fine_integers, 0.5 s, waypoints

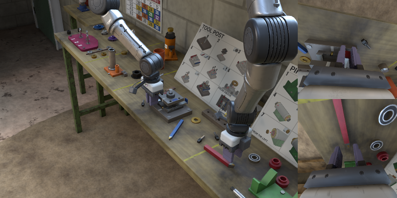R -28 -386 58, 0 1 -100, 100 4 0, 32. L -51 47 49, 2 0 -100, 6 100 0, 15. Base. Camera -717 -904 818, 47 69 -55, 82 -57 -1
-2755,-38576,5786,-21753,-22562,-38,3235,-5122,4711,4922,964,31198,-17,1504,0,0,0

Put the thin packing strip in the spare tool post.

-2766,-38579,5788,-21751,-22559,-41,3235,-5201,3499,4592,961,31283,-104,47,2,-3,-1
